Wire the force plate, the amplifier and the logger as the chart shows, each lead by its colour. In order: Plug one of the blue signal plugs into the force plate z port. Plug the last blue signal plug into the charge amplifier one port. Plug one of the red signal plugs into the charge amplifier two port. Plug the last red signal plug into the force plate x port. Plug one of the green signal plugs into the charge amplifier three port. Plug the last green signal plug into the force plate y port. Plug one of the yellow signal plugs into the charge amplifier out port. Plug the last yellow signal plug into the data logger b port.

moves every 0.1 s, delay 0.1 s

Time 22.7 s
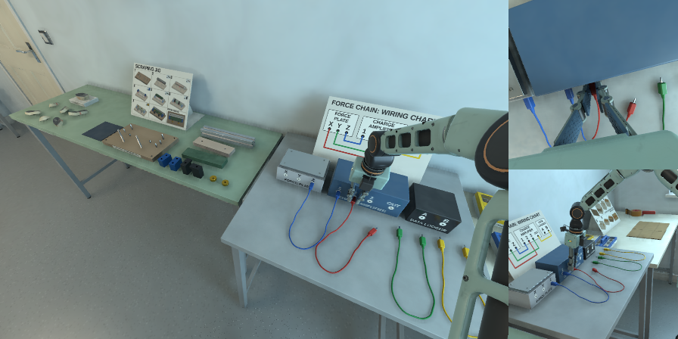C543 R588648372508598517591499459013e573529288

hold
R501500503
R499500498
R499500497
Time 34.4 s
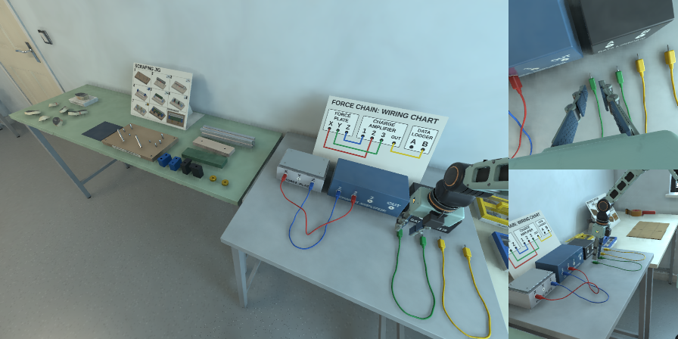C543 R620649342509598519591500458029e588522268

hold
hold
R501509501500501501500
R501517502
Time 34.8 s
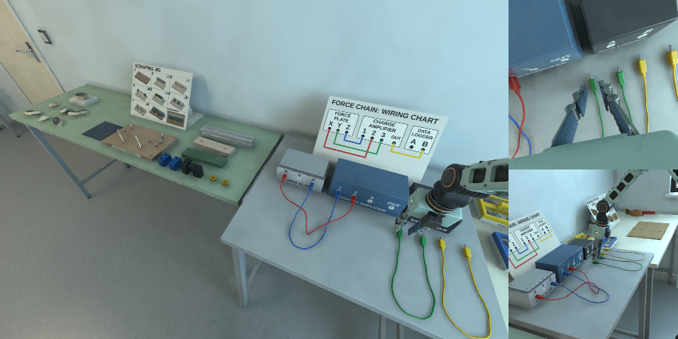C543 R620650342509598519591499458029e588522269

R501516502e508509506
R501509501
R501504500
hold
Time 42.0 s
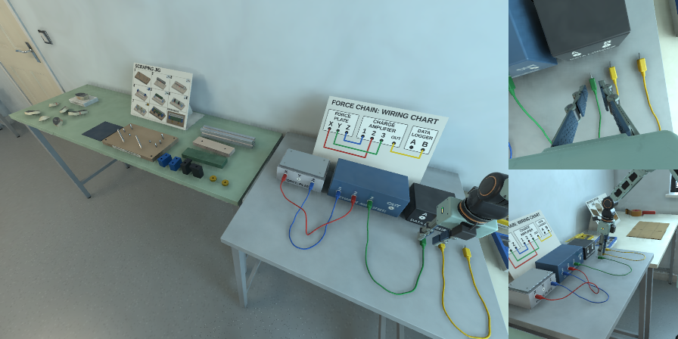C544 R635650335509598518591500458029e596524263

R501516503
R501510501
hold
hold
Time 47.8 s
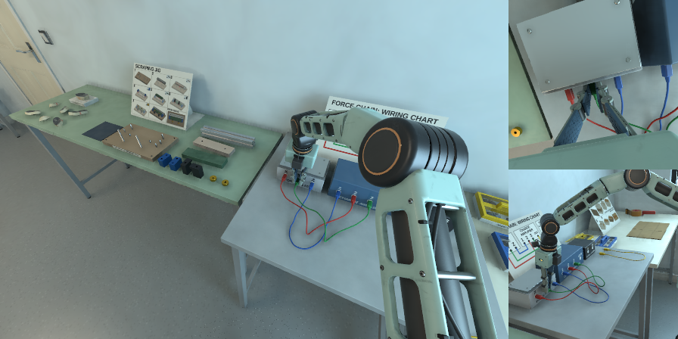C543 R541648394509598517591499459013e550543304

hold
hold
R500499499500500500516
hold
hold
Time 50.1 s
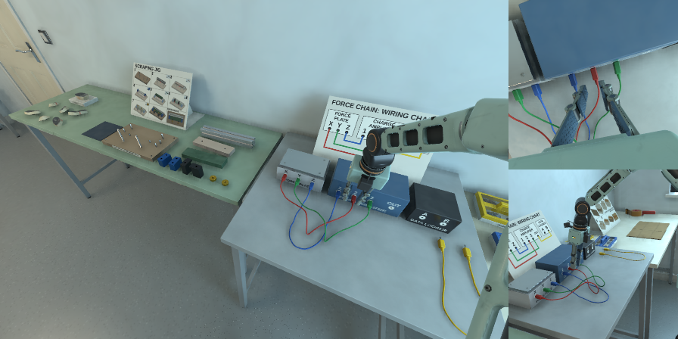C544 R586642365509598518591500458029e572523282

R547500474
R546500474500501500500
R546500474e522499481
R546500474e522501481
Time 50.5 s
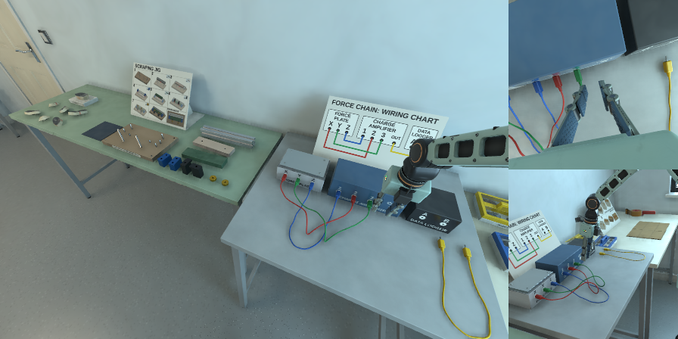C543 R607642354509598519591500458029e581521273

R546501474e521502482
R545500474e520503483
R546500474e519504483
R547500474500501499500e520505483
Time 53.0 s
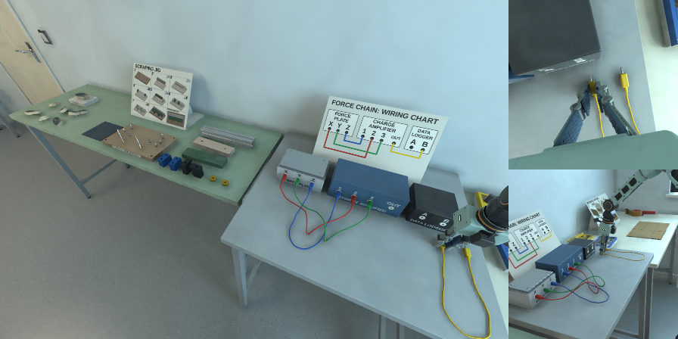C544 R649656333508598519592500460013e607533261

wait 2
R499493499
R497486497
R488479490
R477476485
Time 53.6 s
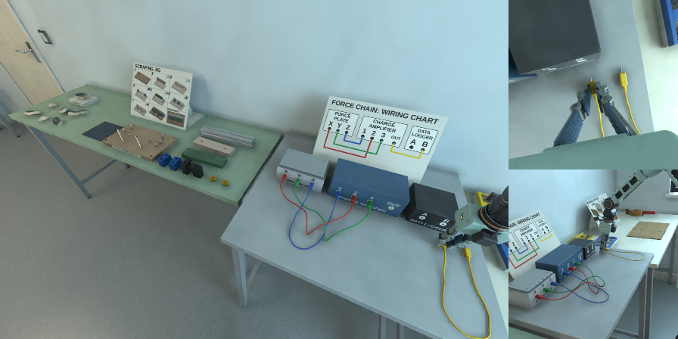C544 R648653333508598519592500460013e605531260

R464481484
R454490490
R450496503
R451499514
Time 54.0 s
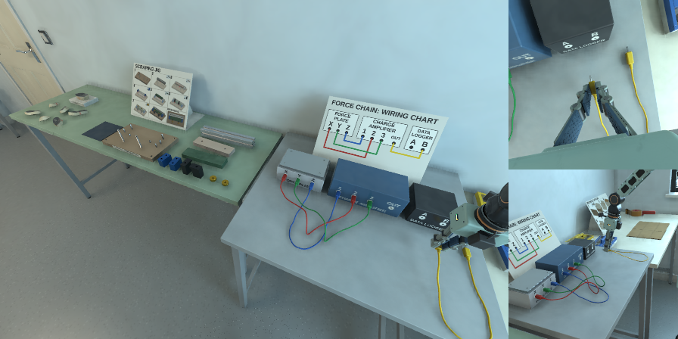C543 R633645327509598519592500460013e595519255

R452500520
R456501524
R473503534
R493506542
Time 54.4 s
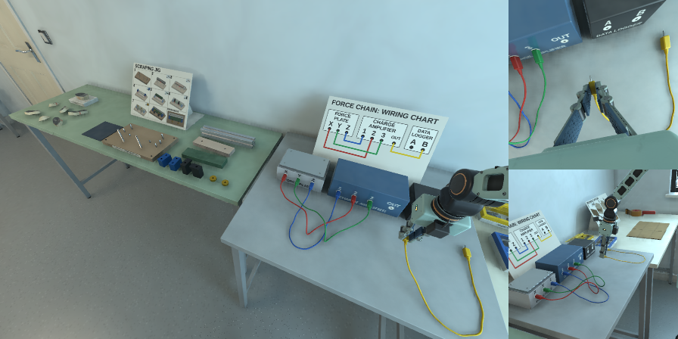C543 R613645335508598519592500460013e585516262

R507507539500501501500e511522523
R511505531e512520517
R509502520
R506501512
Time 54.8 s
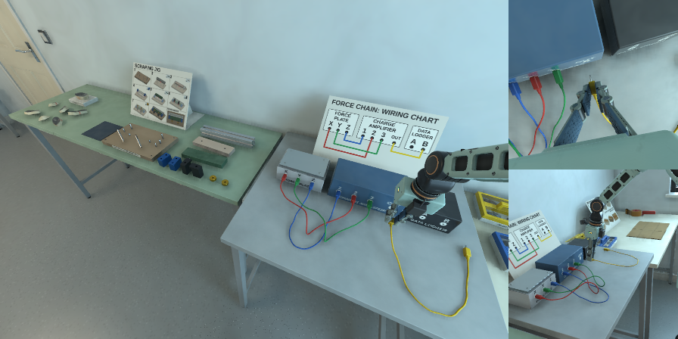C544 R613647351507598518591500459013e588524272

R503500506
hold
hold
hold
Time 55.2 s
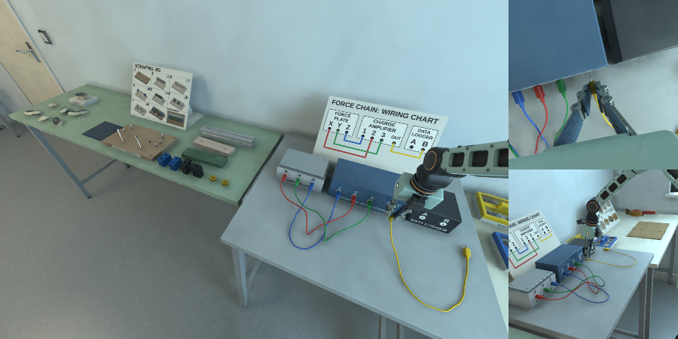C544 R614648354508598518591500459013e589526274

R502500502
R504500504500500499500
R504500505
R502500506
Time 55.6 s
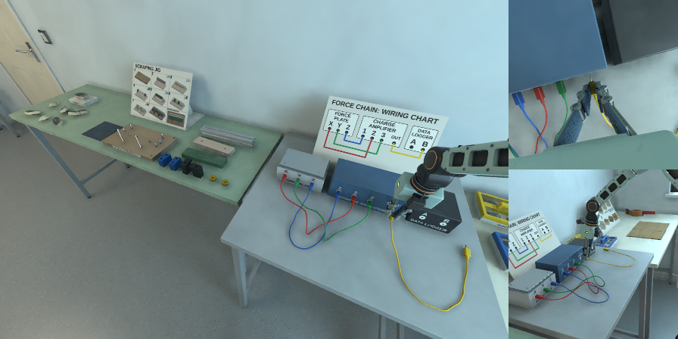C543 R615648355508598518591500459013e589526274

R503500508
R504499509
R505499510
R505499511
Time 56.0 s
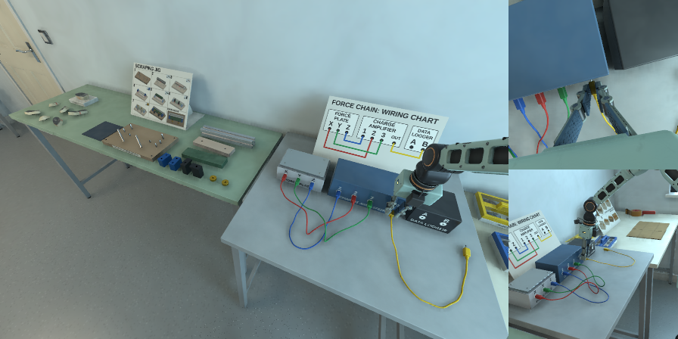C543 R616648358508598518591500459013e589528276

R506499511
R505499509
R502500503
R500500498
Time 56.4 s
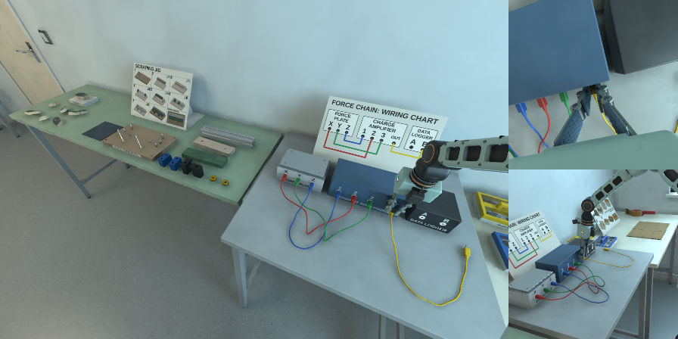C543 R617648360508598517591500459013e590530278

R499499497
hold
hold
R499499498500500500516
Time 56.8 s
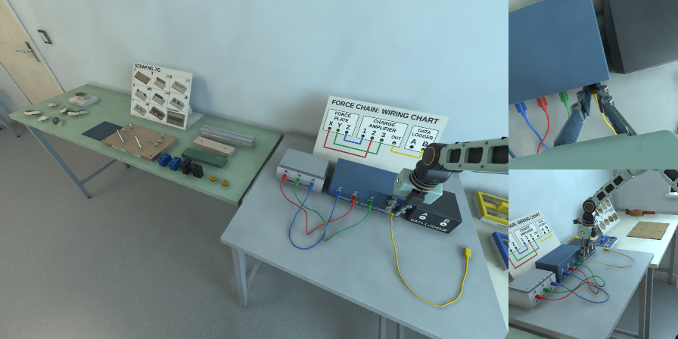C544 R617648359509598519591500459013e589529276

hold
hold
hold
hold
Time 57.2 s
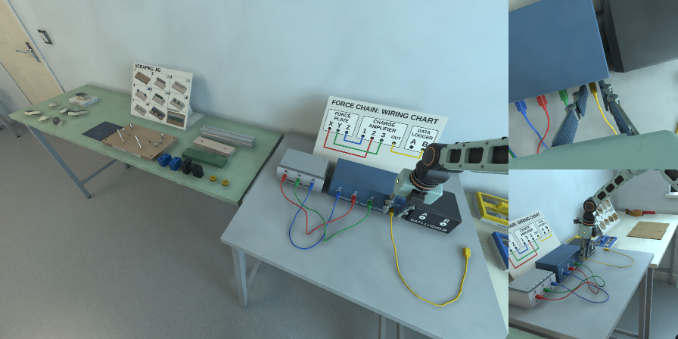C543 R617647359509598519591499459029e589528276

hold
R500493496
R502486491
R516487482500502500500
R531494474500503500500
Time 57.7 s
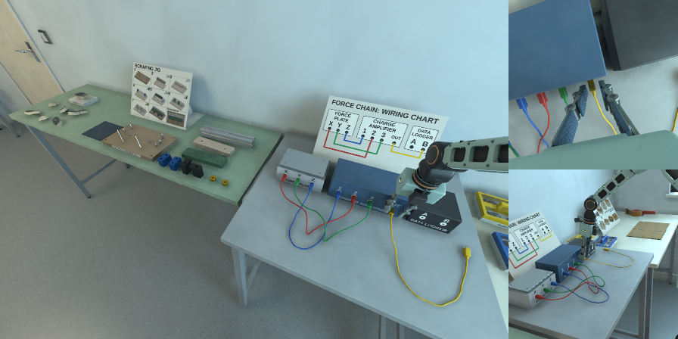C544 R617644357509598519591499459029e589526274

R541500470499504501500
R543502470499504501500
R543504471500504500500
R544504471500504500500
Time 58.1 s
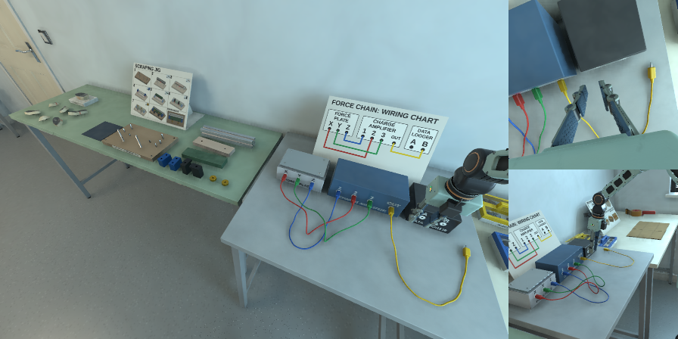C543 R633643345509598518589500454029e595525267

R545504470500504500500
R544505470500504499500e519508483
R540505474500504499500
R536507477500504500500
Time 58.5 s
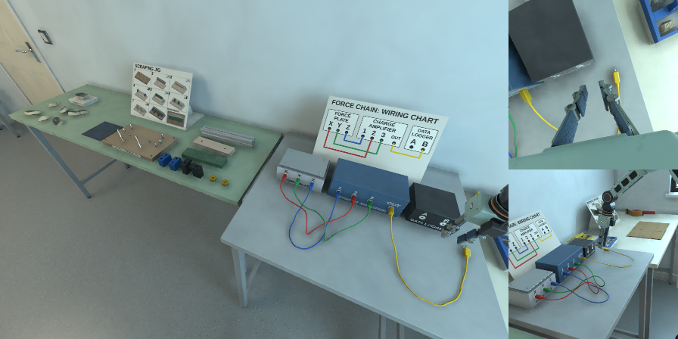C544 R652645332510598517586500449029e603528259

R524510486500503500500
R511510495
R502506500500501499500
hold
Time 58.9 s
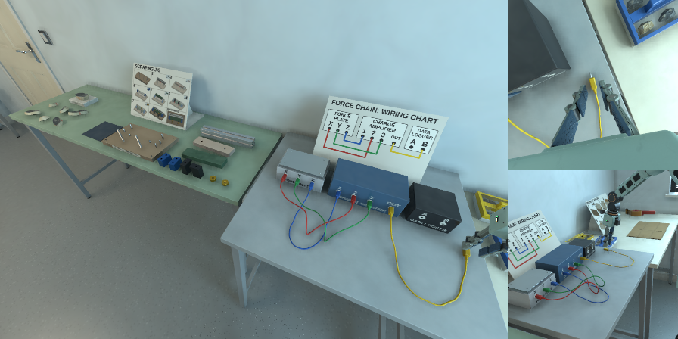C543 R663649325511598517584500445029e608533257

hold
hold
R501509502499499500500
R501517504499498500500
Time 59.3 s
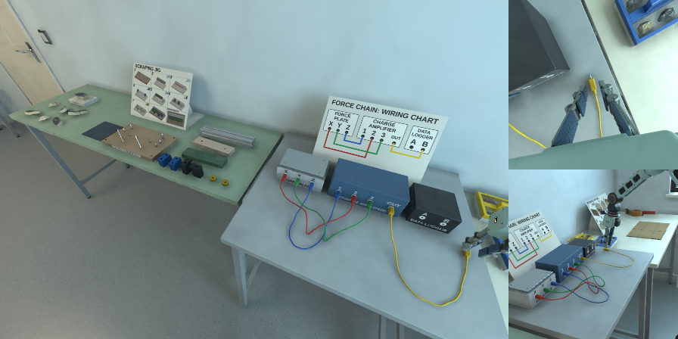C544 R664650325512598517583500445029e608533257

R501517504
R501510502
hold
hold
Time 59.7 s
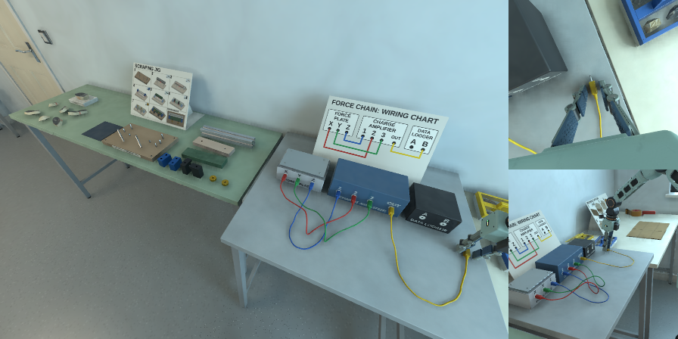C544 R664656327511598516584499446029e610537259

hold
R501500500501500500471
hold
hold
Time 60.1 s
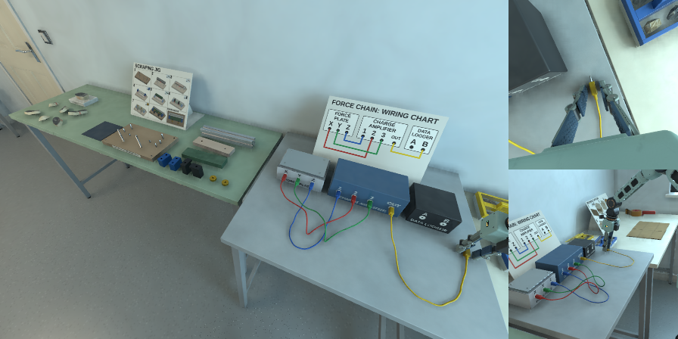C544 R664656327511598517584500446025e610537259

hold
hold
hold
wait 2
R500495500500499500500
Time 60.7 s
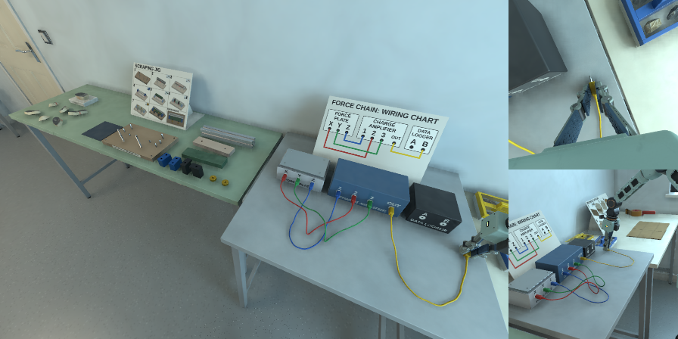C544 R664656327511598517584500446013e611537259

R498489500500498500500
R492483503500497500500
R485480508500496501500
R475486514499495501500
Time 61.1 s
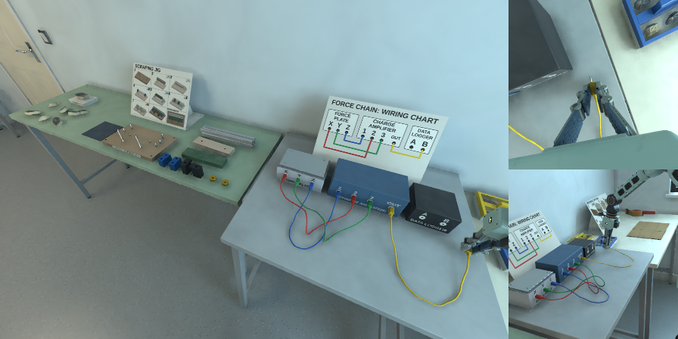C543 R662651328511598518586500449013e609534258

R468494518499494500500
R473499519500494500500
R483499517500495500500
R493500513500497501500
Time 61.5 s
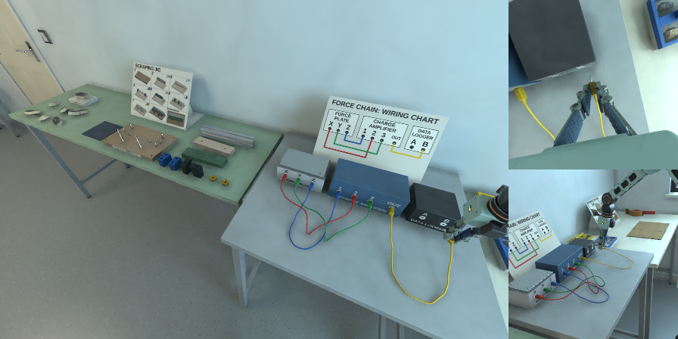C544 R651648335509598518590500457013e604530260

R500500509501498501500
R502500505
hold
hold
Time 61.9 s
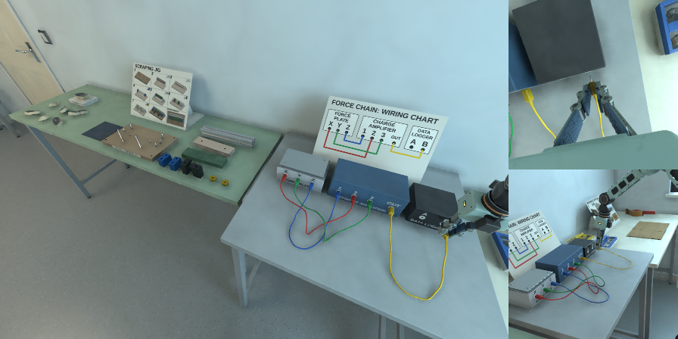C543 R650648339508598519591501459013e605532262

hold
R501500502500500499500
R502500504
R503500506
R503500506
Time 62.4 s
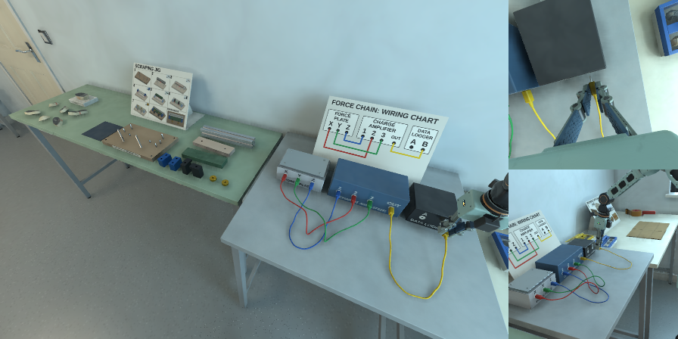C544 R650648339508598519591500459013e605532263

R504500508
R504500509
R505500511
R505500511
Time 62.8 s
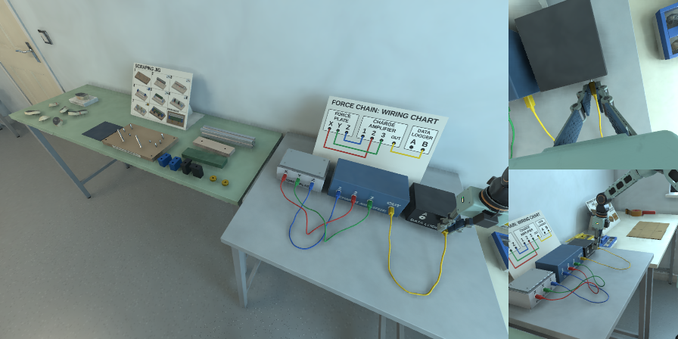C543 R652648342508598518591500459013e605535265

R505500511501500499500
R504500509
R501500503
R499500499
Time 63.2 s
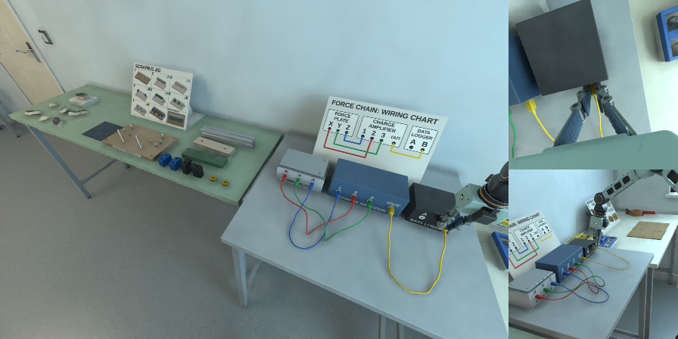C543 R653648344508598517591500459013e606537267

R499500498
R499499498
hold
hold
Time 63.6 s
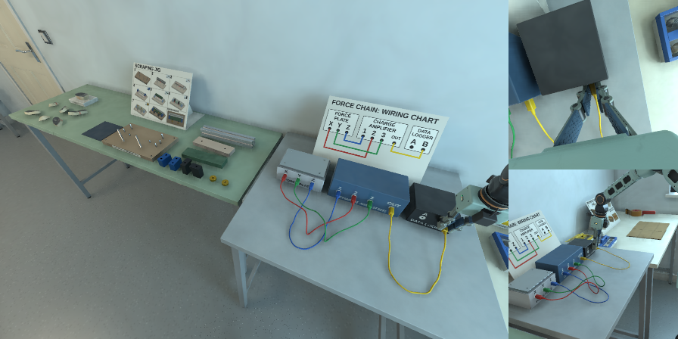C544 R652648343509598519591500459013e605535265

R499499498500500500516
hold
hold
hold
hold
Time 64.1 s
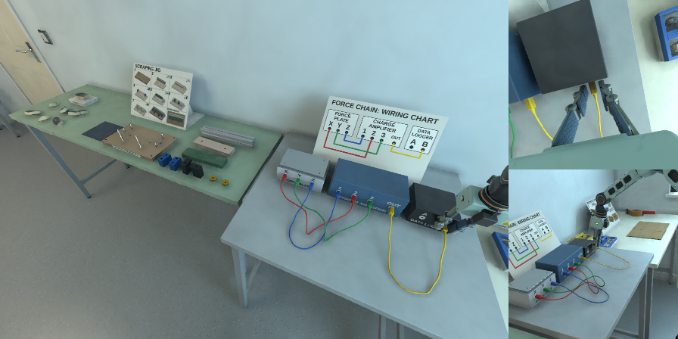C543 R652648343509598519591500459029e605535265

hold
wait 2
R499493499
R498483496
R495470490
